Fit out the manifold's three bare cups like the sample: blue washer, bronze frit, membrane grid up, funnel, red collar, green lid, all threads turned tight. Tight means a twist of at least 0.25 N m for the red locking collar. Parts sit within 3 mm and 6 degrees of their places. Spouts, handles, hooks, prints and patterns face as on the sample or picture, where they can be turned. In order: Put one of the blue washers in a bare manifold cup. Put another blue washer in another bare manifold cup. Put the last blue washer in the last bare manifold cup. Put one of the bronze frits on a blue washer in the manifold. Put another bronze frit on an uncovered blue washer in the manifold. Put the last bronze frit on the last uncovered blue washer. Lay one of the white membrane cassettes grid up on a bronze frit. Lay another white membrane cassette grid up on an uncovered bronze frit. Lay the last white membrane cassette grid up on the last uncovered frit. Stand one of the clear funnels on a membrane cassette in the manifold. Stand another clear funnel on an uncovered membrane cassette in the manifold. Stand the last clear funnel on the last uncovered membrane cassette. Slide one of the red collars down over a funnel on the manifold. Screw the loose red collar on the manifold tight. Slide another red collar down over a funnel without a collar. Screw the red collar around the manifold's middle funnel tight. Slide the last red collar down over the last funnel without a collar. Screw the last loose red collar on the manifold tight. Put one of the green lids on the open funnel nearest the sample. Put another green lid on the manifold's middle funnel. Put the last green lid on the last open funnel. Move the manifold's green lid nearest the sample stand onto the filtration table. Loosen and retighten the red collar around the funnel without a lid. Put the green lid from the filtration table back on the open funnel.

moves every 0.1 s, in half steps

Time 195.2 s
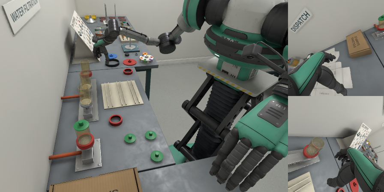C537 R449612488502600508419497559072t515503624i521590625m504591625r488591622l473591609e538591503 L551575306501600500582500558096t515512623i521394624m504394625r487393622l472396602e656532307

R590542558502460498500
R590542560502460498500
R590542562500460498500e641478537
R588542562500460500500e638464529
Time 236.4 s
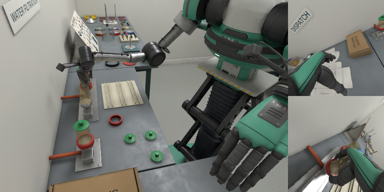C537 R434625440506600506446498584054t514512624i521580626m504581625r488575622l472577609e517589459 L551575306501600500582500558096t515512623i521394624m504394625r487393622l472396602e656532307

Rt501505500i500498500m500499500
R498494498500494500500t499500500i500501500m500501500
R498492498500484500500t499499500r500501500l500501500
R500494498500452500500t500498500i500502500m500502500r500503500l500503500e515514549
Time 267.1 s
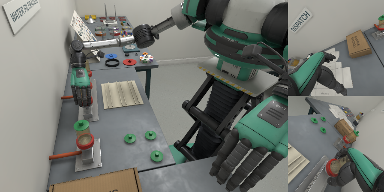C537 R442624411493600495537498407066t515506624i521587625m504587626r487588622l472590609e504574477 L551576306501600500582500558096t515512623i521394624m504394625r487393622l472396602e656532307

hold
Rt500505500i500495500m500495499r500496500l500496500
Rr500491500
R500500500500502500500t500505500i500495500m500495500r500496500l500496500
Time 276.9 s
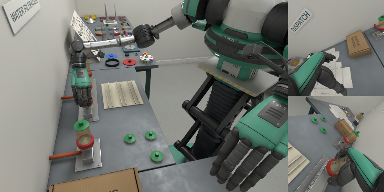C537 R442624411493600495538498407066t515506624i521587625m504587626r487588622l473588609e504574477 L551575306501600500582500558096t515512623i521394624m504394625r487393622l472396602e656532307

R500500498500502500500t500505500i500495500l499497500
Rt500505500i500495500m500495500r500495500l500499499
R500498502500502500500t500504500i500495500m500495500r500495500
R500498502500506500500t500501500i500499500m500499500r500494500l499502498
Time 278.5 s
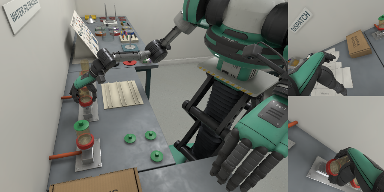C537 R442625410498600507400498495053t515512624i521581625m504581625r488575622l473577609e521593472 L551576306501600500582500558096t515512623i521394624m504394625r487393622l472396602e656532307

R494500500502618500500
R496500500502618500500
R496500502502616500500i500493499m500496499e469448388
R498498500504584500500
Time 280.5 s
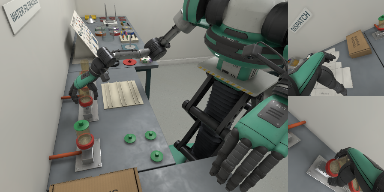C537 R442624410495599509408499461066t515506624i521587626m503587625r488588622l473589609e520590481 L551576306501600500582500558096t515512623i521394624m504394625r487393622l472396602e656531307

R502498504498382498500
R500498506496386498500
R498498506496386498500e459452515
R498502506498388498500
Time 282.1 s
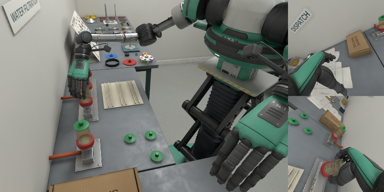C537 R442613411491600497504498400059t515511624i521584626m504585625r488585622l473587609e507575486 L551575306501600500582500558096t515512623i521394624m504394625r487393622l472396602e656532307

R500486500t500498500
hold
hold
Rt500503500i500498500m500497500r500497500l500498500
Rt500508500i500492500m500492500r500492500l500492500
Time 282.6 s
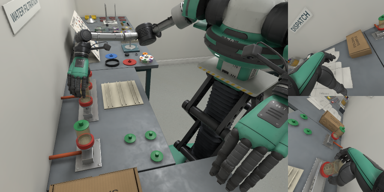C537 R442612411492600498504498400057t515511624i521583626m504583625r488583622l473585609e507574486 L551576306501600500582500558096t515512623i521394624m504394625r487393622l472396602e656532307

Rt500512500i500489500m500488500r500488500l500489500
Rt500501500i500499500m500499500r500495500l500495500
Rt500505499i500498499m500499499r500495500l500496500
Rt500509498i500496499m500498499l500497500
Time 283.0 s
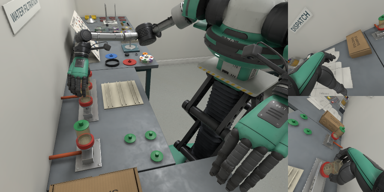C537 R442613411492600498504498400043t515519624i521577625m504577625r488574622l473576609e507574486 L551576306501600500582500558096t515512623i521394624m504394625r487393622l472396602e656532307

Rt500510499
Rm500497500r500498500l500497500
R500498500500502500500i500496500m500496500r500498500
R500498500500510500500i500495500r500498500l500498500
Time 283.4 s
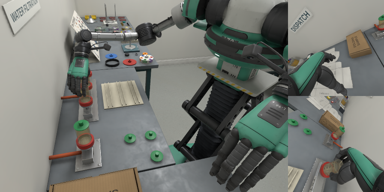C537 R442612411492600498503498400040t515521624i521575625m504576625r488571622l473573609e507574486 L551576306501600500582500558096t515512623i521394624m504394625r487393622l472396602e656532307

R500500500500520500500t501507499r500498500
R500500500500516502500t501508499i500495499m500496499r500498500l500498500
hold
hold
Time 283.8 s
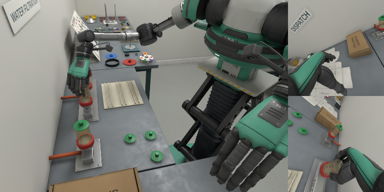C537 R442612411491600498494498400039t515521624i521574625m504575625r488569622l473571609e508575488 L551576306501600500582500558096t515512623i521394624m504394625r487393622l472396602e656532307

Rt500506499i500497500m500497500
Rt500502500i500499500m500499500
Rt500499500i500501500m500501500r500501500l500501500
Rt500499500i500501500m500501500r500502500l500502500
Rt500498500i500502500m500502500r500503500l500503500
Rt500498500i500503500m500503500r500503500l500504500
Rt500494500i500506500m500506500r500507500l500508500
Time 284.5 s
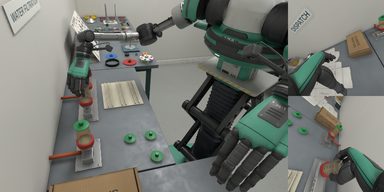C537 R442612411491600498495498400044t515518624i521577625m504578626r488572622l473574610e508575488 L551576306501600500582500558096t515512623i521394624m504394625r487393622l472396602e656532307

Rt500489500i500510500m500510500r500512500l500516500
Rt500489500r500512500l501511500
Rt500493500r500510500
Rl500502499
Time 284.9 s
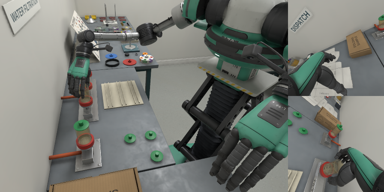C537 R442612411491600498495498400065t515507625i522587625m504587626r488585622l474586610e508575488 L551576306501600500582500558096t515512623i521394624m504394625r487393622l472396602e656532307

hold
Rl499504499
R500500500500490500500l499504499
R500504500500480500500
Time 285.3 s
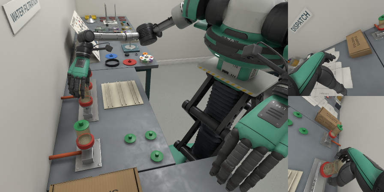C537 R442612411491600498497498400066t515506624i522587625m504588626r488588622l473588610e508575488 L551576306501600500582500558096t515512623i521394624m504394625r487393622l472396602e656532307

R500524500500484498500
R500544500
R502558502500498500500
R502554502
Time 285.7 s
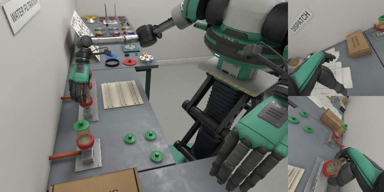C537 R442620410492600497504498400066t515506624i522587625m504588626r488588622l472590609e508576486 L551576306501600500582500558096t515512623i521394624m504394625r487393622l472396602e656532307

R502534502
R500514500
hold
hold
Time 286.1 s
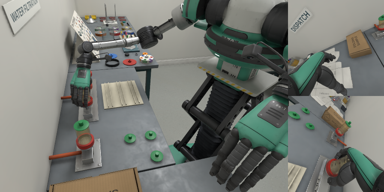C537 R442625411491600497504498400066t515506624i522587625m504588626r488588622l472590609e509578485 L551576306501600500582500558096t515512623i521394624m504394625r487393622l472396602e656532307

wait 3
R500498502
hold
R500498500
hold
hold
Rt500505500i499494500m500494500r500495500l500495500
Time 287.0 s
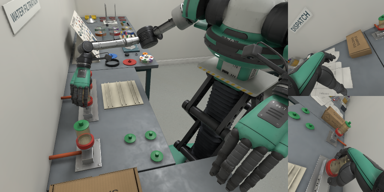C537 R442624411491600497504498400066t515506624i522587625m504588626r488588622l472590609e509578485 L551576306501600500582500558096t515512623i521394624m504394625r487393622l472396602e656532307

R500500500500502500500t500511500i499489500m500489500r500489500l500490500
Rt500501500i500499500m500499500r500494500l500495500
R500500502502504500500t500505500i500498500m500501500r500497500l500498500
R500498502500506500500t501514499i500494500m501499499
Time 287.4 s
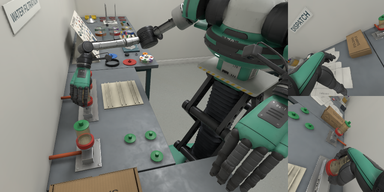C537 R442624411491600498503498400058t515511625i521583625m504584626r488580622l473582609e509578485 L551576306501600500582500558096t515512623i521394624m504394625r487393622l472396602e656532307

R500498500500514500500t501524497i500488499m501494499
R500500498500544500500i499488499
R500500496500578500500t502524495i499484498m500490498r500497500l500497500
R500500496500596502500r500496500l500495500
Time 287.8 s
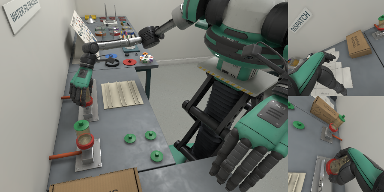C537 R442624411491600501474499403053t515515625i522582626m504583625r488579622l473581609e512579490 L551575306501600500582500558096t515512623i521394624m504394625r487393622l472396602e656532307

R500502496500600502500
R498502496500600500500i499483498
R496500496498600500500
R496500498500600500500
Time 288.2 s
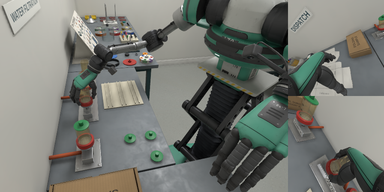C537 R442624410494600506419498442053t515514624i522582626m504582625r488576622l473577609e517585488 L551575306501600500582500558096t515512623i521394624m504394625r487393622l472396602e656532307

R496500498500600502500
R494500498502602502500
R494500500502602500500
R494500502502600500500
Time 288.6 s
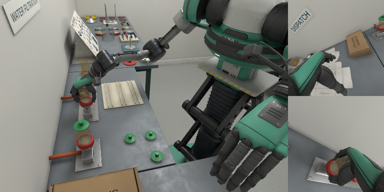C537 R442625410499600508400498508053t515513624i522581626m504581625r488576622l473577609e518591471 L551576306501600500582500558096t515512623i521394624m504394625r487393622l472396602e656532307

R494500502502598500500t502525495i498486498m500493499
R496500502502592500500
R496500502502586500500
R496500504502578500500
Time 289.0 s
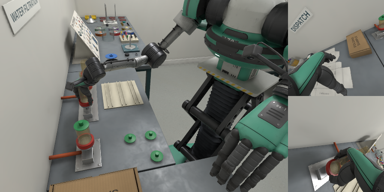C537 R441625410504600508425498566053t512513624i521580626m504581625r488576622l473577609e517587451 L551576306501600500582500558096t515512623i521394624m504394625r487393622l472396602e656532307

R498502504500570500500t506526495
R498502504500562500500
R498500504500554498500t512526496
R500500504502536498500
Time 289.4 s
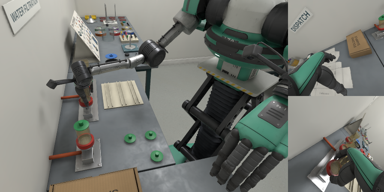C537 R440625410506600505460498592052t512513624i522579625m504582625r488576622l473577609e513579439 L551576306501600500582500558096t515512623i521394624m504394625r487393622l472396602e656532307

hold
Ri498489498r500496499
hold
Rt506520497i498492499m500494499r500497499
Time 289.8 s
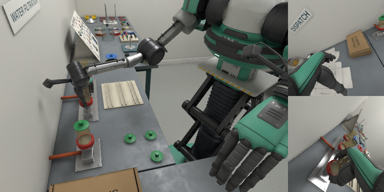C537 R441625410507600506465497594053t514513624i522579625m504582625r487574621l473577609e512577437 L551576306501600500582500558096t515512623i521394624m504394625r487393622l472396602e656532307

Rt501507500i499497500m500498500r500501500
R502502504t499500500i500499500m500501500r500503501l500501500
Rt499499500i500501500m500502500r500504501l500502500
Rt500499500m500503500r500504500l500503500
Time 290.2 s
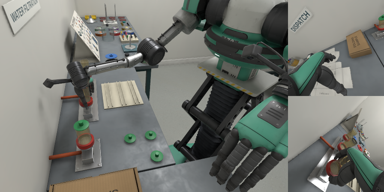C537 R441625410507600506466497594057t514510624i522580625m504583626r487576622l473578610e512577437 L551576306501600500582500558096t515512623i521394624m504394625r487393622l472396602e656532307

Rt500499500i500502500m500503500r500504500l500503500
Rt500495500i500506500m500505500r500508500l500507500
Rt501493500i499508500m500505500r500511500l500510499
Rt501495500i499505500m500503500l500508499
